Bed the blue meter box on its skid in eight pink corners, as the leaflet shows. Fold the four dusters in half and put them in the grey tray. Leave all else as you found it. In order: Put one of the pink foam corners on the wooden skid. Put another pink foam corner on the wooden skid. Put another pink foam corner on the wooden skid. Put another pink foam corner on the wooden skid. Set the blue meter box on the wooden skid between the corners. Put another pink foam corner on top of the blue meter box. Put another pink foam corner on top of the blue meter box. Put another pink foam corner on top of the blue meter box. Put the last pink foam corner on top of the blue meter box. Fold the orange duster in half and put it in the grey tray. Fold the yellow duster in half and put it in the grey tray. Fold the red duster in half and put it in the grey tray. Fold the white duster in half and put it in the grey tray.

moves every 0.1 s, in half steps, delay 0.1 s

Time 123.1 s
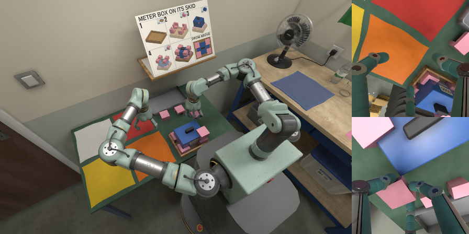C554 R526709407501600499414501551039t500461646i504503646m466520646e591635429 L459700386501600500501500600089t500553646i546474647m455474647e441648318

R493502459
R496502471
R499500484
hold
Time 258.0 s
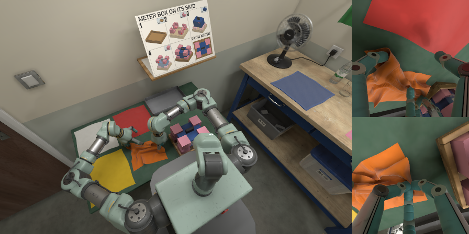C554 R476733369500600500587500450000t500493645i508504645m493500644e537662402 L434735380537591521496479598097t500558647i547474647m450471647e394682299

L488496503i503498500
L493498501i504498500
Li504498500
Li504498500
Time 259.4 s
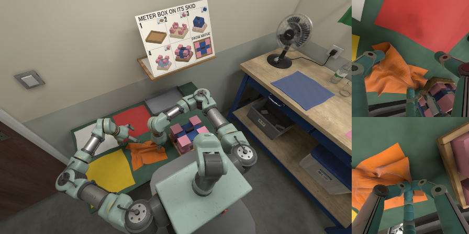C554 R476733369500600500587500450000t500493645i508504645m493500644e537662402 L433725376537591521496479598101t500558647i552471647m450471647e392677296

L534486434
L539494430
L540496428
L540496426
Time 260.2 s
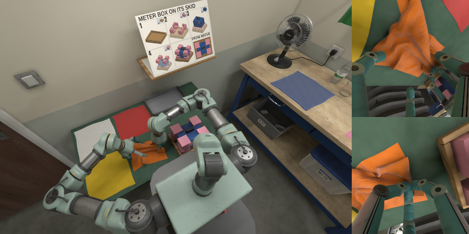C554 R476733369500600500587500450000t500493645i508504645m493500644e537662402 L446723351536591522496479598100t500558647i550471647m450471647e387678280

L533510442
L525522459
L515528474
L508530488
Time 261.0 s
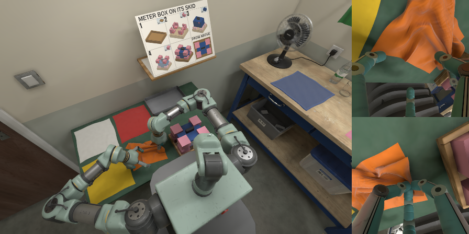C554 R476733369500600500587500450000t500493645i508504645m493500644e537662402 L451730342537591521496479598100t500558647i550471647m450471647e387683274

L503500499
L503504499
L503512499499500502500
L502514501
L503514499
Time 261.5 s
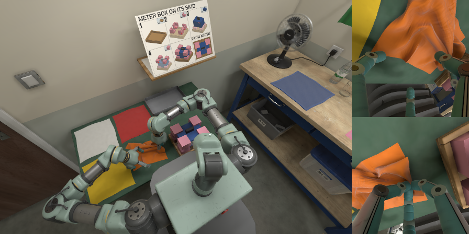C554 R476733369500600500587500450000t500493645i508504645m493500644e537662402 L451732342536591521496479598100t500558647i550471647m450471647e388683274

L503510499
L503508499
L503504499
L503502499
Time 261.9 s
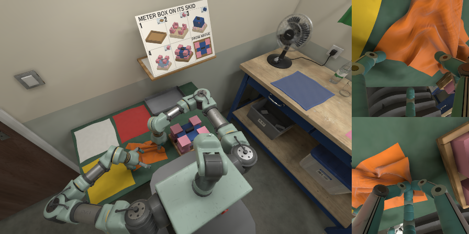C554 R476733369500600500587500450000t500493645i508504645m493500644e537662402 L450734342536591521496479598100t500558647i550471647m450471647e388684274

L506500496
L511500492
L515498487
L518498482
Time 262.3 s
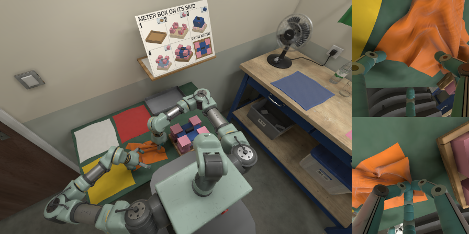C554 R476733369500600500587500450000t500493645i508504645m493500644e537662402 L451735342536591521496479598100t500558647i551473647m450471647e388685274

L521498479i499498500
L523498476
L523498476i499497500
L523498476
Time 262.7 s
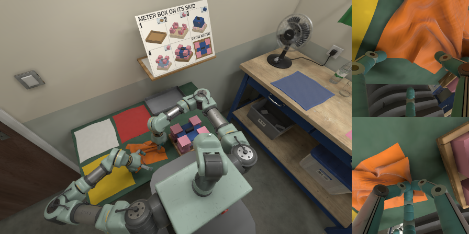C554 R476733369500600500587500450000t500493645i508504645m493500644e537662402 L454735338536591521496479598100t500558647i550472647m450471647e388685272

L523498476
L523500476
L523500476
L519498478
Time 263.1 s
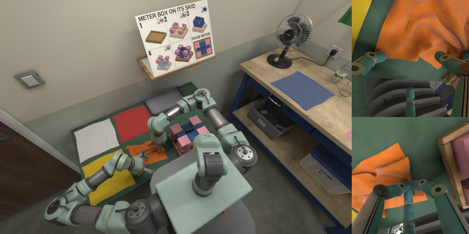C554 R476733369500600500587500450000t500493645i508504645m493500644e537662402 L458735334536591521496479598100t500558647i550472647m450471647e388686272

L519498480i500497500
L514498485
L512500490i501498500
L508500493
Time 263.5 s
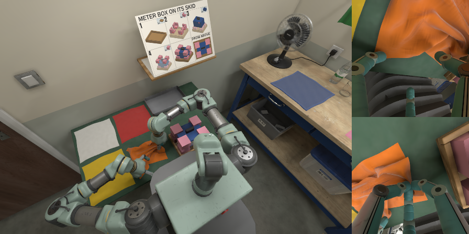C554 R476733369500600500587500450000t500493645i508504645m493500644e537662402 L461735331536591521496479598100t500558647i550471647m450471647e388687271

hold
hold
Li500496500
L505498498
hold
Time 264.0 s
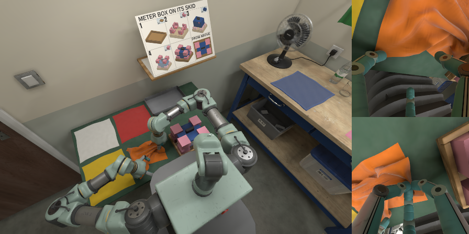C554 R476733369500600500587500450000t500493645i508504645m493500644e537662402 L461735330536591521496479598100t500558647i551472647m450471647e388687271

L504496500i500495500
L502486501
L499472502t500496500i496500500m503502500
L496458505t500488500i491507500m510506500
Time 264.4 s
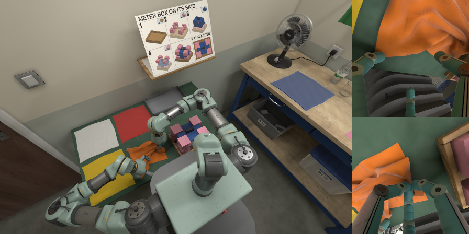C554 R476733369500600500587500450000t500493645i508504645m493500644e537662402 L461733330536591521496479598100t500557647i550468647m450471647e388686272

L492454507498500504500i491508500
L485458513496500507500t500492500i491508500m510506500
L480468514494500513500t500494500i490507500m510506500
L472480517489500517500t500500499i499501500m502501500
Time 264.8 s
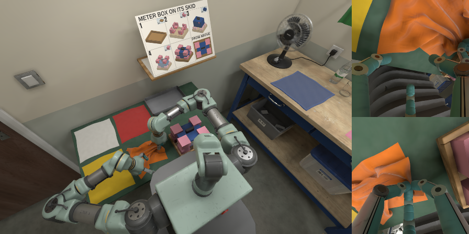C554 R476733369500600500587500450000t500493645i508504645m493500644e537662402 L458726332533593519497481598073t500545647i539478647m462478647e387681275

L467492517488500521500t500491499i490505498m510505498
L464498518486500524500t500497500i497502500m503502500
L464500518486500524500t500496500i496502500
L463498517486500524500t500495499i493504499m507504499
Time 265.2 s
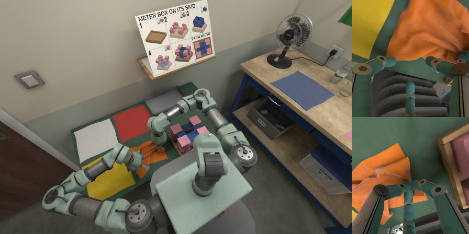C554 R476733369500600500587500450000t500493645i508504645m493500644e537662402 L451725335520597511499489599061t500540646i533481646m467481647e387676283

L463498517486500524500t500485496i481511494m519511493
L463498517488500525500t500498500i497502500m503502499
L464500518488500525500t500504502i507496502m493496502
L464500518488500525500
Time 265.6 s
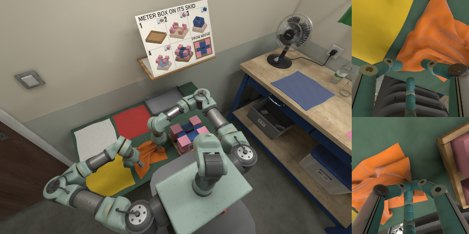C554 R476733369500600500587500450000t500493645i508504645m493500644e537662402 L443726338505600503500497600047t500535646i526485645m474485645e388670290

L464502518487500522500
L466508519488500521500
L469516523489500517500
L475524523494500513500
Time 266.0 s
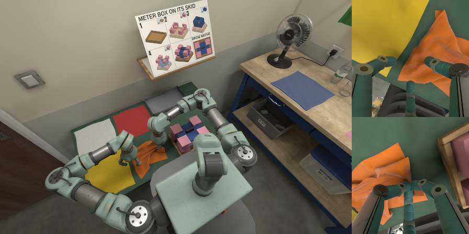C554 R476733369500600500587500450000t500493645i508504645m493500644e537662402 L436728342492600495500505600059t500538647i533481647m467482647e390666297

L480528523498500508500
L487528518500500504500
L493524514
L498514508
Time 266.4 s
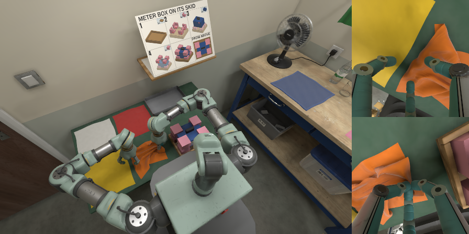C554 R476733369500600500587500450000t500493645i508504645m493500644e537662402 L433733346489599493499506600060t500538647i533481647m467481647e391668299

hold
hold
hold
L500506496499500502500
L501516494
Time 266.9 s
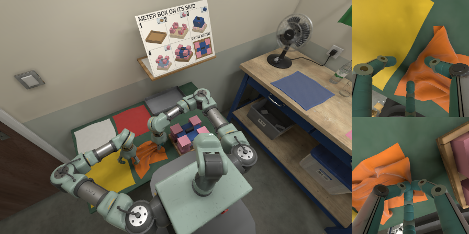C554 R476733369500600500587500450000t500493645i508504645m493500644e537662402 L433734346489599494499506600060t500538647i533481647m467481647e392669299

L501520494
L502518496
L501514498
L501510498
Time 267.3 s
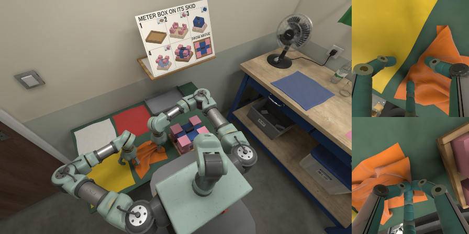C554 R476733369500600500587500450000t500493645i508504645m493500644e537662402 L433738345488599493499507600060t500538647i533481647m467481647e392671299

L503508499
L503504499
hold
hold
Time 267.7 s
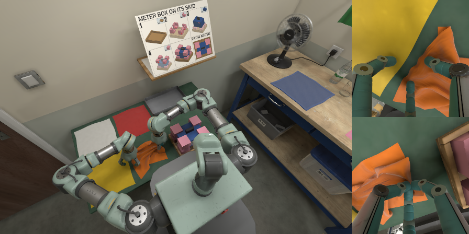C554 R476733369500600500587500450000t500493645i508504645m493500644e537662402 L433739345488599493499507600060t500538647i533481647m467481647e392672299

hold
L501500498
hold
L501502498
L503502499
L503504499
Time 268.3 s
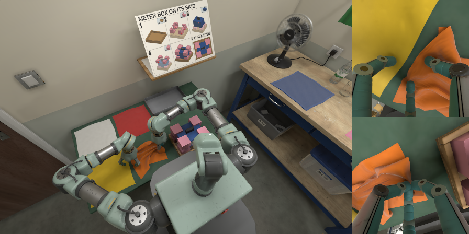C554 R476733369500600500587500450000t500493645i508504645m493500644e537662402 L432740345488599493499507600060t500538647i533481647m468481647e392672299

hold
L501504498
Lm499500500
L501504498
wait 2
Lt500495500i496503500m503502501
L503504499
Lt500495500i496502500
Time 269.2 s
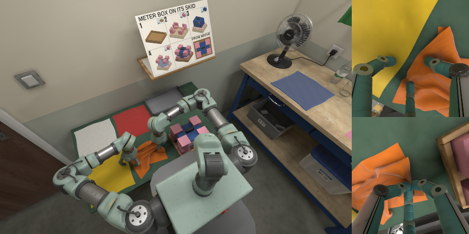C554 R476733369499600500587500450000t500493645i508504645m493500644e537662402 L432740346488599494499506600058t500537647i531482647m468481646e392672299

L504504500t500495500i495502500m504503500
L504504500t500495500i495502500m504504500
L504504500t500494500i496502500
L505504498t500494500i496503500m504504500
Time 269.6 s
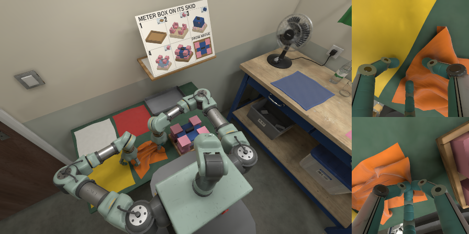C554 R476733369500600500587500450000t500493645i508504645m493500644e537662402 L433740346488599494499506600049t500532647i526485647m470481647e392672299

L507504499497502501500t500499500i496503500m504504500
Li496503500m504504500
L508504497i496502500m504504500
L507504499i495502500m504504500
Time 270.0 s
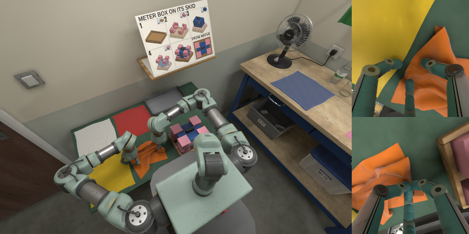C554 R476733369500600500587500450000t500493645i508504645m493500644e537662402 L433740346488599493500507600042t500531647i522488647m473483647e392672300

L507504499i495502500m504504500
L506504501i496503500m504505500
L508504502i496503500m505505500
Li496503500
